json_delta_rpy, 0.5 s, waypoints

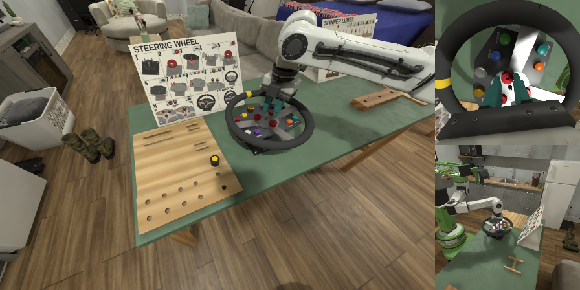R 819 -166 111, -1 -1 -100, -91 -41 1, 27. Base. Camera 512 166 435, 58 -24 -78, -39 -92 0

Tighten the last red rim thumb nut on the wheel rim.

{"arm": {"position": {"x": -1.5, "y": -18.7, "z": 0.2}, "rotation": {"roll": 0.5, "pitch": -0.5, "yaw": 0.0}, "grip": 0.28}, "base": {"forward": 0.5, "left": 0.3, "turn_left": 0.1}}
